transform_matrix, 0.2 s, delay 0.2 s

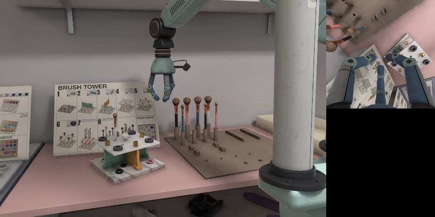R 547 272 221, 1 1 -100, -58 82 0, 27, tips 0 -22 146, 18 11 146, -18 11 146. Base. Camera -365 461 369, 96 -20 -20, -21 -98 -2
matrix: -0.815 -0.579 0.007 0.547 -0.579 0.815 0.009 0.272 -0.011 0.003 -1.000 0.221; gripper: 0.027; thumb: 0.000 -0.022 0.146; index: 0.018 0.011 0.146; middle: -0.018 0.011 0.146
base: 0.000 0.000 0.000

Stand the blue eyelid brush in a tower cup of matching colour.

matrix: -0.882 -0.472 0.000 0.582 -0.472 0.882 0.006 0.196 -0.003 0.005 -1.000 0.212; index: 0.019 0.011 0.146; middle: -0.019 0.011 0.146
